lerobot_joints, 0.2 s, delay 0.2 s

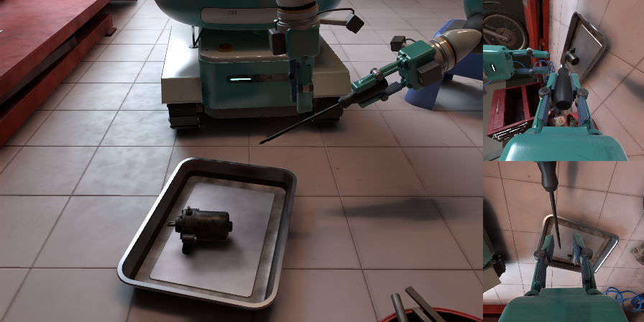R joints -20 69 74 -21 41 123, 565 38 251, 4 11 -99, 100 5 5, 34. L joints 26 68 77 48 64 -53, 542 162 246, 8 -90 -42, -7 42 -91, 22. Torso joints 18. Camera 1184 -122 566, -81 7 -58, 9 100 0
{"right_j1.pos": -19.8, "right_j2.pos": 69.4, "right_j3.pos": 73.8, "right_j4.pos": -20.9, "right_j5.pos": 40.9, "right_j6.pos": 122.5, "right_grip.pos": 36, "left_j1.pos": 26.4, "left_j2.pos": 68.0, "left_j3.pos": 76.6, "left_j4.pos": 47.6, "left_j5.pos": 64.0, "left_j6.pos": -53.4, "left_grip.pos": 23, "t1.pos": 17.8}

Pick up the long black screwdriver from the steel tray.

{"right_j1.pos": -10.3, "right_j2.pos": 68.6, "right_j3.pos": 78.6, "right_j4.pos": -33.9, "right_j5.pos": 30.5, "right_j6.pos": 128.2, "right_grip.pos": 95, "left_j1.pos": 29.8, "left_j2.pos": 68.6, "left_j3.pos": 71.7, "left_j4.pos": 44.2, "left_j5.pos": 68.6, "left_j6.pos": -51.6, "left_grip.pos": 0, "t1.pos": 17.8}
